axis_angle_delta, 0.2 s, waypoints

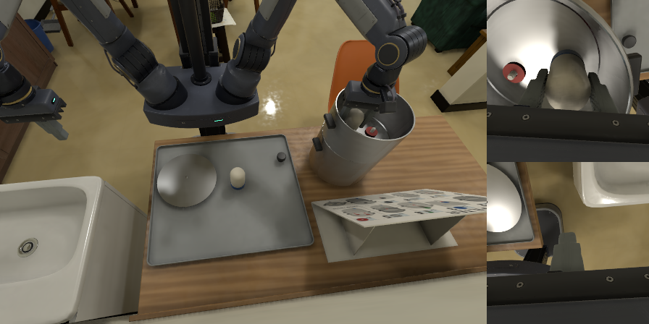R 398 -319 290, 0 0 -100, 0 -100 0, 0. L 394 449 240, 0 -1 -100, -27 -96 1, 50. Base. Camera 784 89 735, -50 6 -86, 11 99 1

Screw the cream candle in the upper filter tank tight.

right position: 0.0 0.0 0.0; rotation: 1.00 -0.07 0.01 0.1; gripper: 0.0
left position: 0.0 0.0 0.0; rotation: 0.05 0.07 -1.00 0.2; gripper: 4.3
base: 0.0 0.0 0.0
